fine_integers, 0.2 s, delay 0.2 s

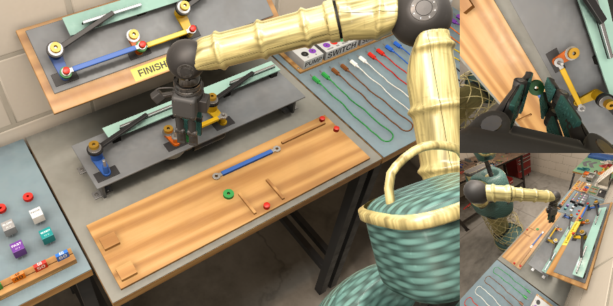R 741 -80 174, 0 0 -100, 62 -79 0, 25. Camera -17 416 1120, 51 -42 -75, -61 -79 3
74105,-7989,17446,29660,10257,-1,2538

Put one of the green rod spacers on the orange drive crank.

80456,-7805,16958,30581,6822,56,13
